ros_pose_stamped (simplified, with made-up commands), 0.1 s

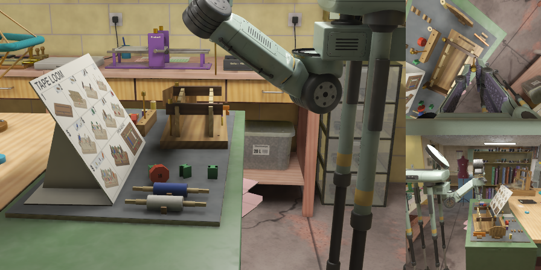R 513 -261 1153, 6 -10 -99, -83 -56 1, 10. Base. Camera 400 1306 1306, 9 -95 -29, -100 -10 0
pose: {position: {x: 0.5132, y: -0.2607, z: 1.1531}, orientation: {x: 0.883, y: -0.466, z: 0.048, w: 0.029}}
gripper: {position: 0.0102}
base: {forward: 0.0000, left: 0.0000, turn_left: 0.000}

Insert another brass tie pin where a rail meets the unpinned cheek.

pose: {position: {x: 0.5060, y: -0.2617, z: 1.1351}, orientation: {x: 0.883, y: -0.466, z: 0.044, w: 0.032}}
gripper: {position: 0.0063}
base: {forward: 0.0001, left: -0.0001, turn_left: 0.000}
